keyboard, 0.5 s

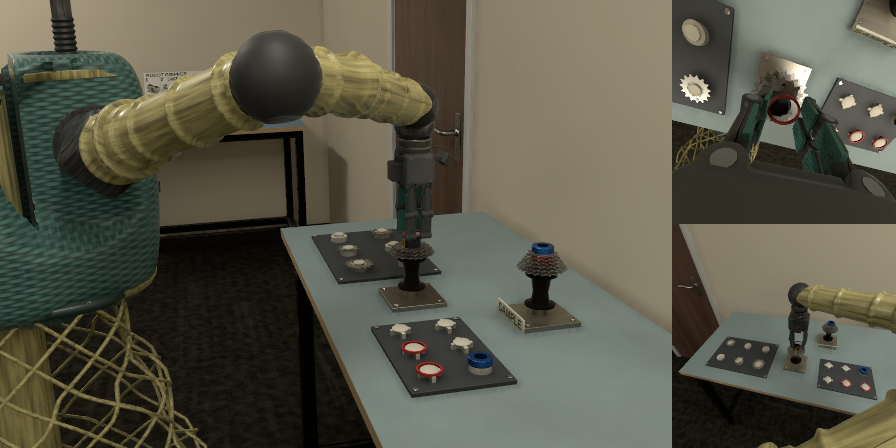R 139 408 1358, 0 100 0, 22 0 -98, 38. Base. Camera 564, -1 28 96, 100 3 0

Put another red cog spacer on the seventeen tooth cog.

> a1 f2 w5 x10
